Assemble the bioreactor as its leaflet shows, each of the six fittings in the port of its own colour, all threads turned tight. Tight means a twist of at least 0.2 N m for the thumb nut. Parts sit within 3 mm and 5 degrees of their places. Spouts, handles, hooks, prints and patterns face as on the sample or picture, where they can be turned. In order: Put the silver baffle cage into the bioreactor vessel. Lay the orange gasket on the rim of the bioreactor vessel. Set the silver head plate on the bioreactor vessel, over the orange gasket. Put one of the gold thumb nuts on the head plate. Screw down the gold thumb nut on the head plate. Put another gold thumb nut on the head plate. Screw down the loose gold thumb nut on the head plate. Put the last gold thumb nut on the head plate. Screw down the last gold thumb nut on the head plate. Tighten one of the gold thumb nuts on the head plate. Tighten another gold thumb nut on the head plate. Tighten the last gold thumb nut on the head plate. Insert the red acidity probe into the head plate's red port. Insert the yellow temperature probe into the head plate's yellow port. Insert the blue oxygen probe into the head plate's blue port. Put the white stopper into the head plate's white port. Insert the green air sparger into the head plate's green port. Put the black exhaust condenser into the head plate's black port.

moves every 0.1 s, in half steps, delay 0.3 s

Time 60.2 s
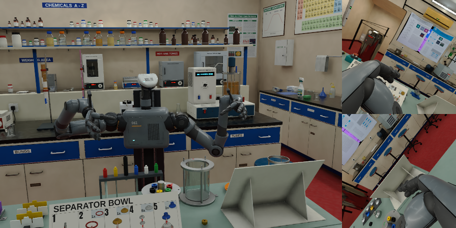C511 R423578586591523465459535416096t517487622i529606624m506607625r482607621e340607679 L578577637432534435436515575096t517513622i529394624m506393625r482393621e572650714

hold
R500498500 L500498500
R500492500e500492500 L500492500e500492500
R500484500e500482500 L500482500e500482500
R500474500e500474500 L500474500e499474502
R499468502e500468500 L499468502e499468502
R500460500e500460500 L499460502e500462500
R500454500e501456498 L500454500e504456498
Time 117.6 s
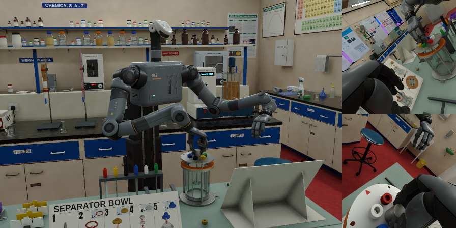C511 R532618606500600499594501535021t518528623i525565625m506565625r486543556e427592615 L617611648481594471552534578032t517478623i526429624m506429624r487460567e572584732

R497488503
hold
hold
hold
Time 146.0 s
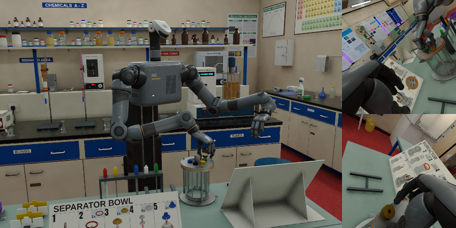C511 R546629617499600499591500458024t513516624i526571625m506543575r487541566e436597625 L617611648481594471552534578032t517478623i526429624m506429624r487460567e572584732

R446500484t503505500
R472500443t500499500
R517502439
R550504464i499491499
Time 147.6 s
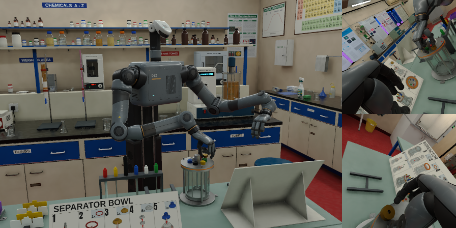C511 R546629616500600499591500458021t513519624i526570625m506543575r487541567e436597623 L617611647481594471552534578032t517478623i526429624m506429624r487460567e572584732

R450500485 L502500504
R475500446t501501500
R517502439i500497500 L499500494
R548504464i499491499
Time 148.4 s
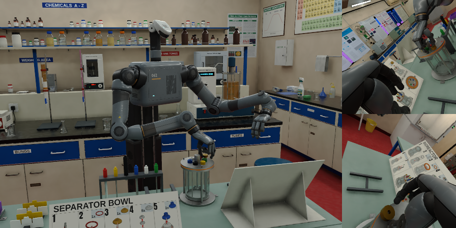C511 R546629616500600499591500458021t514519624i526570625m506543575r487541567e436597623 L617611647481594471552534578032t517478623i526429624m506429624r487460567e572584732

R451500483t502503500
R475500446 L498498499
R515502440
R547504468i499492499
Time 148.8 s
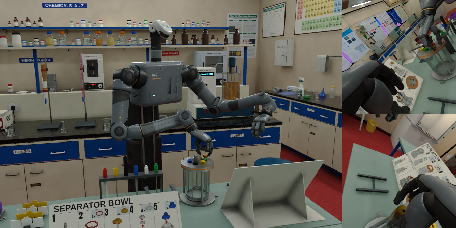C511 R541628623501600499591499459019t517522624i526573625m506543575r487541567e430597625 L617611648481594471552535578032t517478623i526429624m506429624r487460567e572584732

R549500517t499500500i500497500
R526498553i500499500
R486496555i500501500
R454496534t506508499i500501500 L500500503
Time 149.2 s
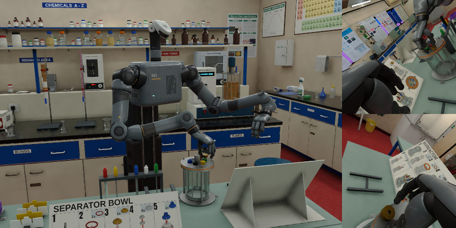C511 R546629616500600499591500458022t514518624i526570625m506543575r487541567e436597623 L617611647481594471552534578032t517478623i526429624m506429624r487460567e572584732

R451502483
R474502447t501501500e472488474
R516502443t500499500e515490469
R548502470i499492499
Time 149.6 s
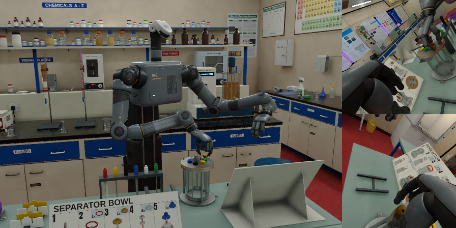C511 R541628623501600499591499459019t517523623i526574625m506543575r487541567e430597626 L617611648481594471552535578032t517478623i526429624m506429624r487460567e572584732

R549498517i500497500
R526498550i500499500
R496498536t503505500
R476498504t506509500i500501500
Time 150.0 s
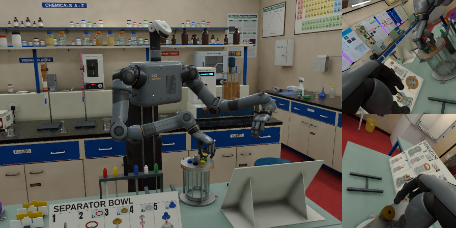C511 R546629616500600499591500458023t514517624i526570625m506543575r487541567e436596622 L617611647481594471552534578032t517478623i526429624m506429624r487460567e572584732

R476500488t503507500
Rt501503500
R498500496t499500500
Rt499498500
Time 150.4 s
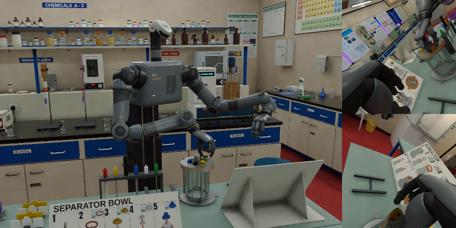C511 R544628620500600499591499458018t517523624i526571625m506543575r487541567e433597624 L617611648481594471552535578032t517478623i526429624m506429624r487460567e572584732

hold
hold
R497500500
hold
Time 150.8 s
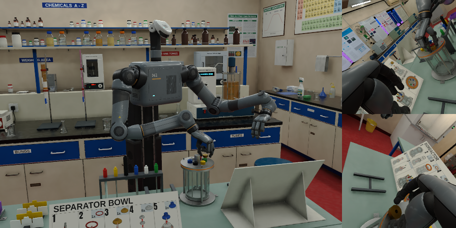C511 R544628620500600499591499458018t517522624i526571625m506543575r487541567e433597624 L617611648481594471552534578032t517478623i526429624m506429624r487460567e572584732

hold
hold
R499478502
R495456496t500498500i500502500
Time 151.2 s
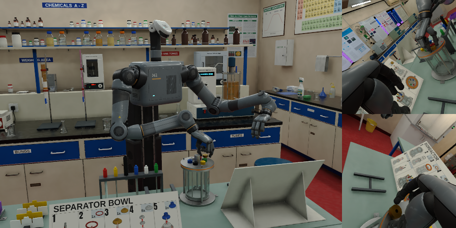C511 R543628620500600499591499458019t517522624i526571625m506543575r487541566e433597624 L617611648481594471552534578032t517478623i526429624m506429624r487460567e572584732

R481442479504498498500
R461442463507496498500t500498500
R440450443508494496500
R429458432508494496500
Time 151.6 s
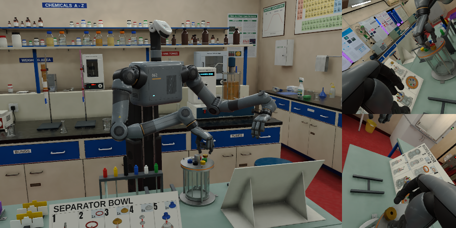C511 R542621618501600500591499459021t517521624i526572625m506543575r487541567e432596622 L617611648481594471552535578032t517478623i526429624m506429624r487460567e572584732

R424468425509494495500
R423474424509496495500
R421482422508498496500
R423488424507500498500
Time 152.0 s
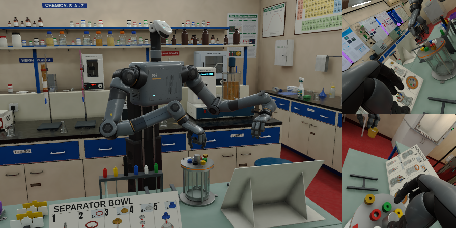C511 R528611605504600506593498463022t517520624i526573625m506543575r487541567e418591618 L617611648481594471552534578032t517478623i526429624m506429624r487460567e572584732

R423494421507502498500
R421498422505504497500
R421504422504506498500
R421508422503508500500
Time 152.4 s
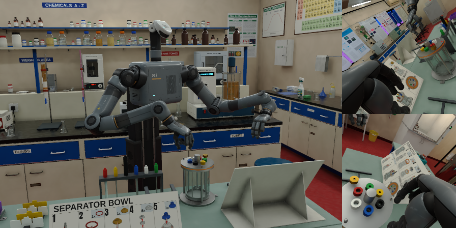C511 R511608588507599512593498463022t517520624i526573625m506543575r487541567e401582617 L617611648481594471552535578032t517478623i526429624m506429624r487460567e572584732

R423512424500510500500
R423518424500512500500
R424526425499512502500
R426532426497514503500
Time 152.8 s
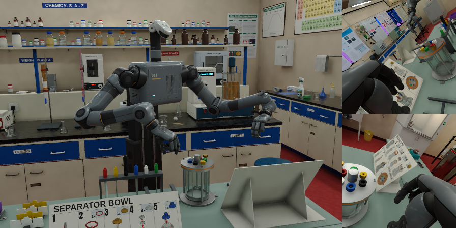C511 R493609571509599513591497458022t517520624i526573625m506543575r487541567e391575620 L617611648481594471552535578032t517478623i526429624m506429624r487460567e572584732

R426538429497516503500
R428544430496516505500
R432552434493518505500
R437560438493518505500
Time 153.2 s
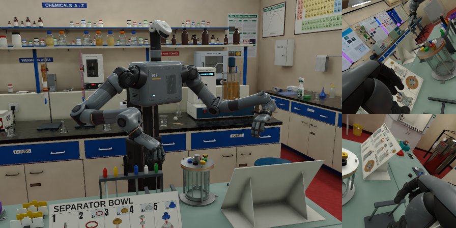C511 R477616556509599512586498449022t517520624i526573625m506543575r487541567e387572623 L617611648481594471552534578032t517478623i526429624m506429624r487460567e572584732

R442570442495518506500
R446576446495516506500
R453586453493516505500
R459592459493516505500
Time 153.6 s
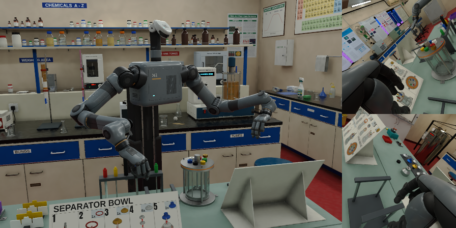C511 R463629542507599507579499438022t517520624i526573625m506543575r487541567e387574624 L617611648481594471552534578032t517478623i526429624m506429624r487460567e572584732

R467598468495514506500
R475600474495512506500
R483602483493512505500
R490600490493510505500
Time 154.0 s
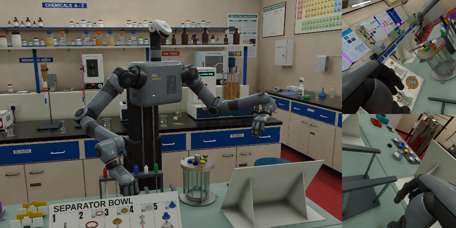C511 R453648533504600503571500430022t517520624i526573625m506543575r487541567e393579623 L617611648481594471552534578032t517478623i526429624m506429624r487460567e572584732

R498580496496508505500
R501554498497506503500
R502528501
hold
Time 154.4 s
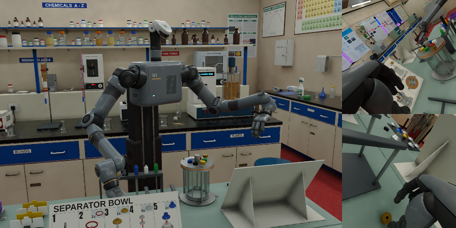C511 R450669530501600500566500425022t517520624i526573625m506543575r487541567e402585622 L617611648481594471552534578032t517478623i526429624m506429624r487460567e572584732

R500500500
hold
R498502499
R498510496
R497518495499500502500
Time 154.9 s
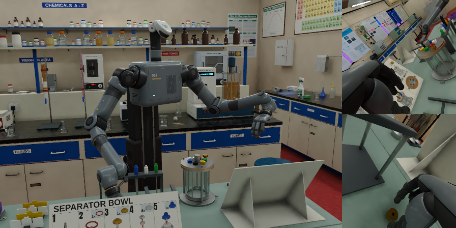C511 R450672530500600500565500424022t517520624i526573625m506543575r487541567e404587622 L617611648481594471552534578032t517478623i526429624m506429624r487460567e572584732

R498522496
R500522497
R500514500
hold
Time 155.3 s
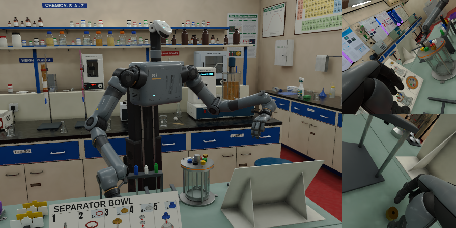C511 R450675529499600499565500424022t517520624i526573625m506543575r487541567e406587621 L617611648481594471552534578032t517478623i526429624m506429624r487460567e572584732

hold
hold
Rt500504500i500497500
Rt500506500i499495500
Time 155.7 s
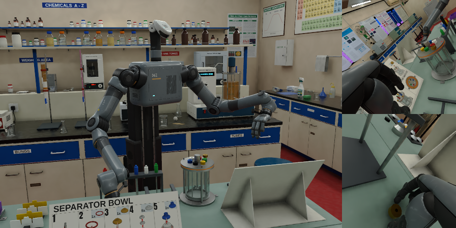C511 R450677529499600499565500424022t517520624i526573625m506543575r487541567e407587620 L617611648481594471552534578032t517478623i526429624m506429624r487460567e572584732

Ri499495500
Rt500505500i499495500
R500500500t500504500i499494500
Rt500504500i499494500
Rt500500499i500498500
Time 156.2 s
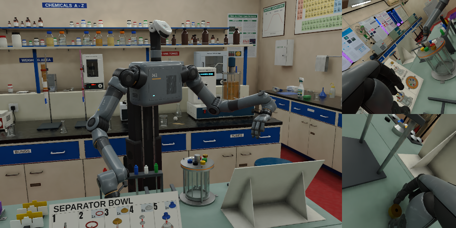C511 R450677529499600499565500424014t517525624i525568625m506543575r487541567e407587620 L617611648481594471552534578032t517478623i526429624m506429624r487460567e572584732

Rt501505498i500495498m500500499r500500499
Rt501511497i499490496m500500497r500500497
Rt502514497i499488496
Rm500500497r500500497
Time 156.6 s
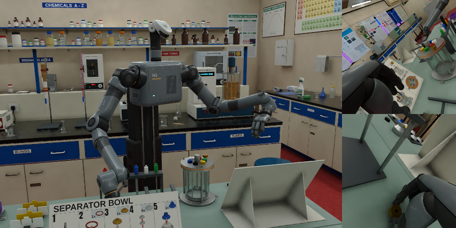C511 R450677529499600499565500424011t516526624i525564626m506543575r487541566e407587620 L617611648481594471552534578032t517478623i526429624m506429624r487460567e572584732

Rm500500497r500500497
Ri499488496m500500497r500500497
Rm500500497r500500497
hold
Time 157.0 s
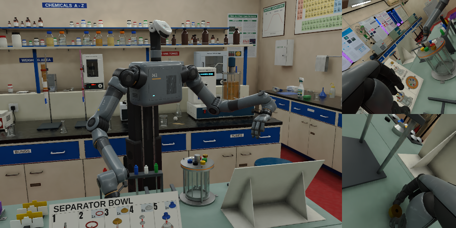C511 R450678529499600499565500424009t516528623i525564625m506544571r487541563e407587620 L617611648481594471552534578032t517478623i526429624m506429624r487460567e572584732

R500496500m500500497r500501497
R500474500
R500448500m500500497r500501498
R503422503500498500500
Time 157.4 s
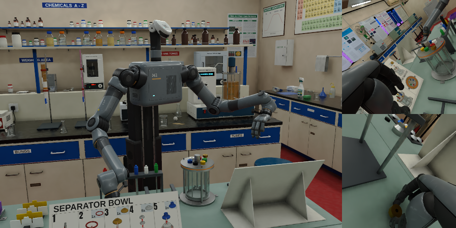C511 R450678529499600499565500424009t516528623i525564625m506544568r487541560e407587620 L617611648481594471552534578032t517478623i526429624m506429624r487460567e572584732

R505404507500494500500m500501498r500501499
R512394510500494500500
R520392514501494498500e463478511
R529396518501492498500
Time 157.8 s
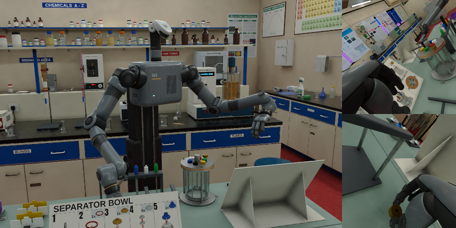C511 R450665529499600499566500425009t516528623i525564625m506544565r487542557e399584623 L617611648481594471552534578032t517478623i526429624m506429624r487460567e572584732

R537400525500490500500
R544404531500488500500
R552412538503488500500
R561420542503488500500
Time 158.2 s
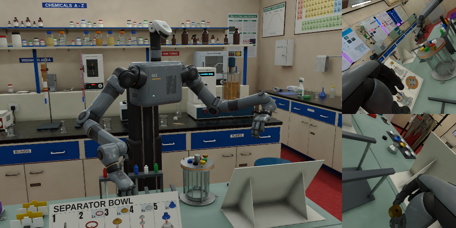C511 R455642533500600498570499429009t516528623i525564625m506545564r486543557e392579625 L617611648481594471552534578032t517478623i526429624m506429624r487460567e572584732

R568428546500486500500
R575438551500484500500
R579448552500482500500
R584458556500482500500
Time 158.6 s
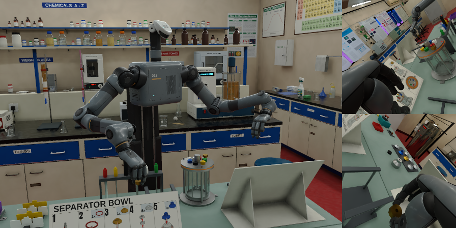C511 R467623541499600499576499435009t516528623i525564625m506545564r486543557e390577623 L617611648481594471552534578032t517478623i526429624m506429624r487460567e572584732

R585464560501482498500
R587474561501480498500
R588482560500480500500
R591490562500480500500
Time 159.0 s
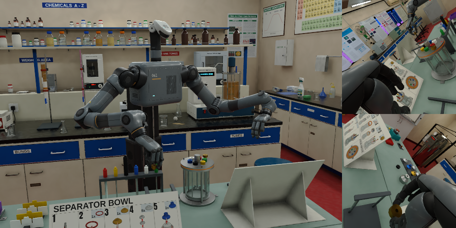C511 R485613552499600498584499445009t516528623i525564625m506545564r486543557e394578618 L617611648481594471552534578032t517478623i526429624m506429624r487460567e572584732

R591496562501482498500
R591502562501482498500
R590510561501482498500
R587518561500484500500t504512497
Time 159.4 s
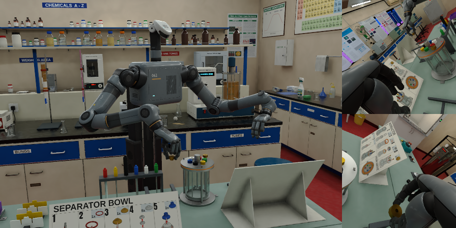C511 R504610566500600498591500458009t516528623i525564625m506545564r486543557e404581612 L617611648481594471552534578032t517478623i526429624m506429624r487460567e572584732

R585526560500486500500
R576534552501490498500
R563540544501492498500
R535542526
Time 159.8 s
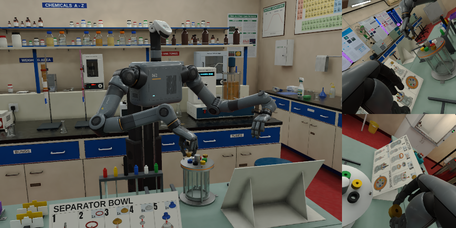C511 R524613579500600498595500470009t516528623i525564625m506545564r486543557e419586608 L617611648481594471552534578032t517478623i526429624m506429624r487460567e572584732

R512536510498498499500
R500524503
hold
hold
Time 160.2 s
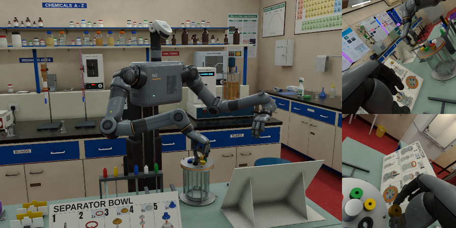C511 R535621586500600499597500474009t517528623i525564625m506545564r486543557e425589610 L617611648481594471552534578032t517478623i526429624m506429624r487460567e572584732

hold
hold
R498504499
R498508499
